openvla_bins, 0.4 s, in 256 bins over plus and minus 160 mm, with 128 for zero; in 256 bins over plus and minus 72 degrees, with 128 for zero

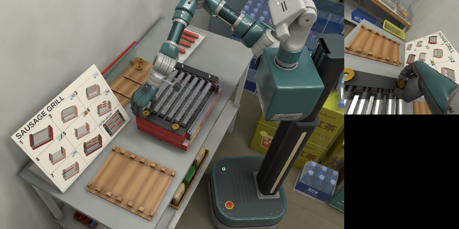R -104 -6 1351, -1 60 80, -76 51 -40, 28, tips 15 24 124, 21 68 126, 4 68 126, -13 68 122, -28 70 109. Base. Camera 1196, 1 -61 -79

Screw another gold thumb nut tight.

128 128 128 128 132 133 18 129 133 126 128 126 127 128 129 127 128 126 128 128 126 128 128 128 128
